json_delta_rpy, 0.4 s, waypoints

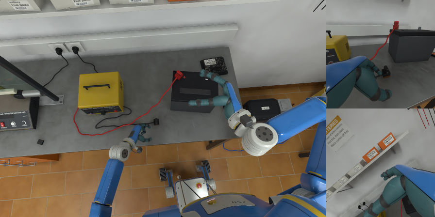R 489 50 574, 49 85 -18, 85 -52 -13, 96, tips 15 -12 123, 21 106 124, 4 106 125. L 478 240 70, -3 -66 -75, -100 4 0, 33, tips 15 -14 124, 15 -80 125, 6 -44 74. Base. Camera 262 197 1116, 31 -5 -95, -16 -99 0

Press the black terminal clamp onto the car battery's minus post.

{"right": {"position": {"x": 0.8, "y": -0.4, "z": -0.3}, "rotation": {"roll": 0.1, "pitch": 0.0, "yaw": 0.0}, "thumb": {"thumb_x": 0.0, "thumb_y": 0.1, "thumb_z": 0.0}, "index": {"index_x": 0.0, "index_y": -0.1, "index_z": 0.0}}, "left": {"position": {"x": 66.3, "y": 5.2, "z": -18.5}, "rotation": {"roll": 0.3, "pitch": -0.1, "yaw": 0.0}, "thumb": {"thumb_x": 0.0, "thumb_y": 0.2, "thumb_z": 0.0}, "index": {"index_x": 0.0, "index_y": 0.2, "index_z": 0.0}, "middle": {"middle_x": 0.0, "middle_y": 0.0, "middle_z": 0.1}}, "base": {"forward": 0.0, "left": 0.1, "turn_left": 0.0}}
